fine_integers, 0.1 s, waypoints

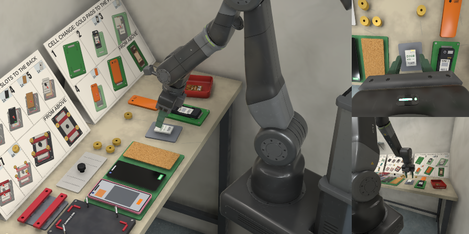R 450 53 57, 27 12 -95, 40 -92 0, 49. Camera -565 1075 1144, 55 -58 -60, -74 -67 -3
45039,5269,5713,-29791,-6273,-4572,4886

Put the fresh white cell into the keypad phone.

44894,5142,5154,-29756,-6475,-4533,4586
